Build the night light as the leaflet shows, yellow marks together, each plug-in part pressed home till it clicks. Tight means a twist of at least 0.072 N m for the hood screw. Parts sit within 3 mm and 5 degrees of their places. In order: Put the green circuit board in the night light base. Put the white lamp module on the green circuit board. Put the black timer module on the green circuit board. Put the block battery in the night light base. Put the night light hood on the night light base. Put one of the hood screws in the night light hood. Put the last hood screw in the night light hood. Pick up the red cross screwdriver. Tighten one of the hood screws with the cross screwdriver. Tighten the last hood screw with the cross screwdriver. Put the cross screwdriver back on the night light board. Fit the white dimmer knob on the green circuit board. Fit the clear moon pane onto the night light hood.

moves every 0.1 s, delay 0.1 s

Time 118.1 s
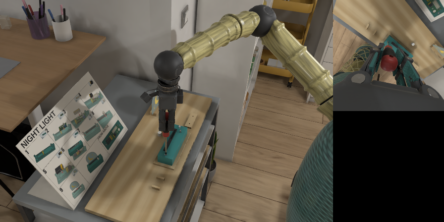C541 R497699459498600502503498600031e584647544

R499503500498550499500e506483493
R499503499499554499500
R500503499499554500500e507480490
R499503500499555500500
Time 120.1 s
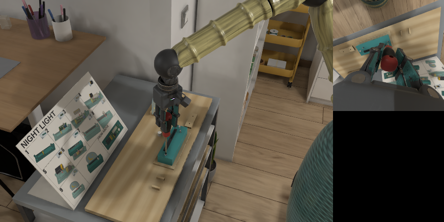C541 R497699460498600499413498450031e605596496

R500502501500518499500
hold
R500502500
hold
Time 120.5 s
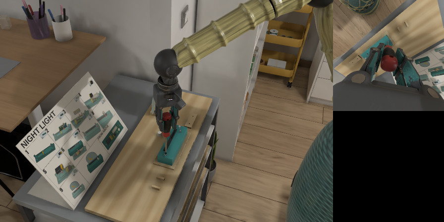C541 R497699460498600499404498470031e606593488

R500501499501500499500
R500500499500496499500e499502508
R502497500499494500500
R502492501498496500500
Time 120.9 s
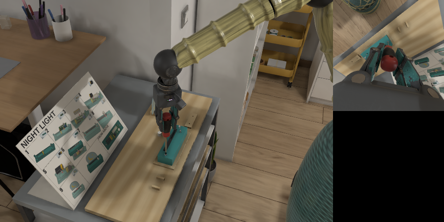C541 R497699460498600499406498467031e606593489

R501490501
R500493500
hold
hold
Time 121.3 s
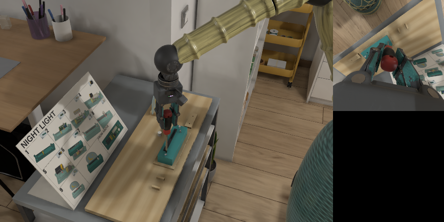C541 R498696460499600498406498465031e607593492

hold
hold
R500494500500487500500
R500489500501473500500
R502489506501460500500e498514536
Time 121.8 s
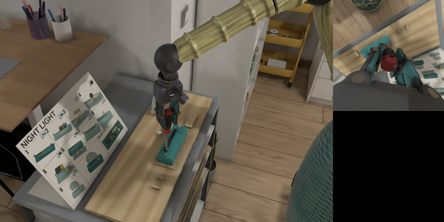C541 R498694460499600498412498453031e607594493

R503493513500450499500
R505496517500446499500
R507498518500446500500e499524548
R507498518500445500500e499527547
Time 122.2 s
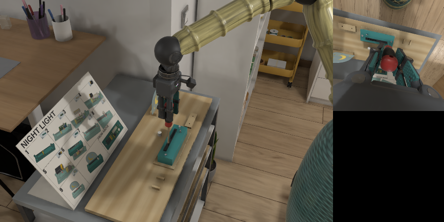C541 R499692466501600498467498406031e606601511

R506499520500445499500e498528542
R506501519501446499500e499528538
R507501518501446500500e500527536
R508500517501445500500e501526533
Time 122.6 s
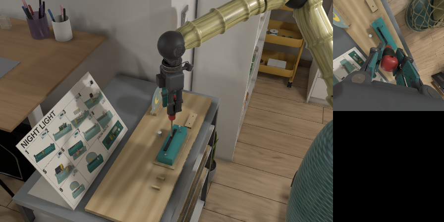C541 R502691474502600499547499412031e606613530

R506500519500445499500e502526531
R506500519500445499500e502527529
R508500519500445500500e503527528
R508500517501446500500e504526526
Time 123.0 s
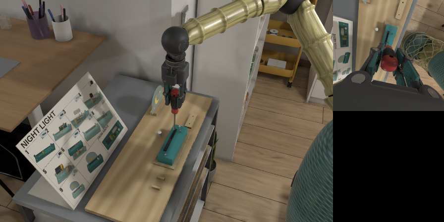C541 R505691482502600501597498475031e607624543

R508500517501448500500e504525523
R508501517501448500500e505524522
R506501518500448499500e506524521
R506502517500451499500e505523519
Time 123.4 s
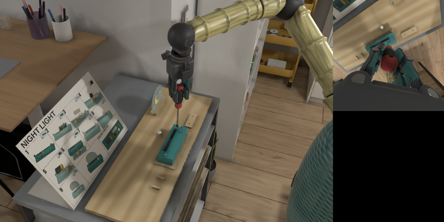C541 R509692490500600502586499552031e609635554

R507505513501456500500e505522517
R505506509501469500500
R503507506500483500500
R500505502500493499500
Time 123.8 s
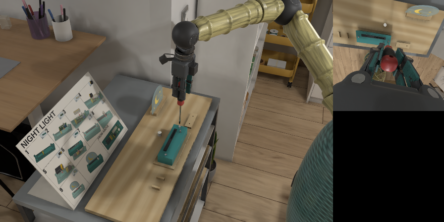C541 R511694496499600502545498589031e611644562

R499502500
R500499499500499500500
hold
hold
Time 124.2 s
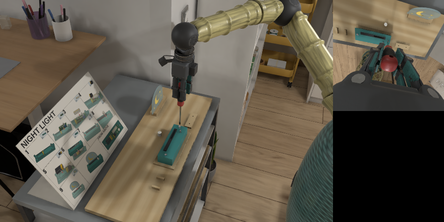C541 R511695496499600502541498591031e611645562

hold
hold
hold
R499503500500495500500
R499506500500490500500
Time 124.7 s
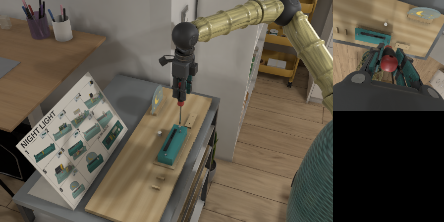C541 R511695496499600502541498591031e611645562

R500507500500488500500
R502505500500488501500
R500505499500492500500
R499505499
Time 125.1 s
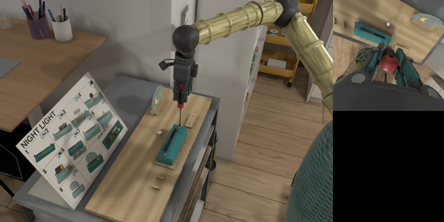C541 R511697496498600502524499597031e611648564

R499504499500500500500
hold
hold
hold
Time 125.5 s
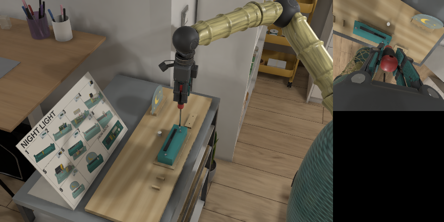C541 R511698496498600503524498597031e611648563

R498503499499516499500e499501500
R499503499498533499500
R500503499498544500500e504489496
R499503500498550500500
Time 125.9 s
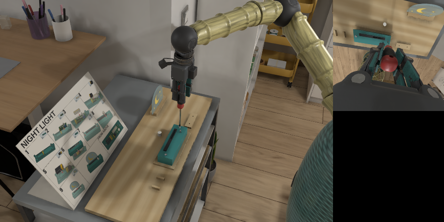C541 R511698496500600502553498585031e611646563

R499503500498554500500e506483492
R498503499499555500500e506483492
R500503498500555501500
R500503501499555501500e508480490
